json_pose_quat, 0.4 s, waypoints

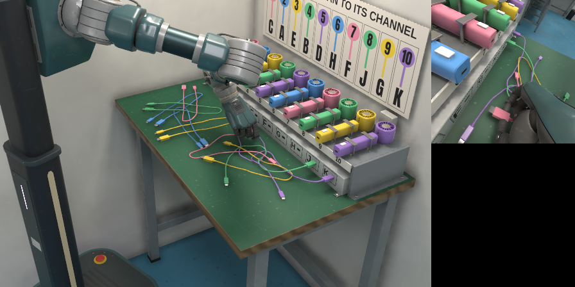R 447 -324 26, 32 4 -95, -33 -93 -16, 3, tips 16 34 105, 18 60 107, 7 46 62, -10 43 56, -22 42 51. Base. Camera -658 -1131 892, 64 54 -55, 65 -76 0
{"arm": {"position": [0.447, -0.324, 0.026], "rotation": [0.052, -0.970, 0.180, -0.155], "gripper": 0.003, "thumb": [0.016, 0.034, 0.105], "index": [0.018, 0.060, 0.107], "middle": [0.007, 0.046, 0.062], "ring": [-0.010, 0.043, 0.056], "little": [-0.022, 0.042, 0.051]}, "base": [0.000, 0.000, 0.000]}

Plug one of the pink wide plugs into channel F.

{"arm": {"position": [0.448, -0.326, 0.023], "rotation": [-0.005, -0.978, 0.164, -0.129], "gripper": 0.000, "thumb": [0.017, 0.042, 0.102], "index": [0.020, 0.050, 0.102], "ring": [-0.011, 0.043, 0.055], "little": [-0.021, 0.041, 0.051]}}
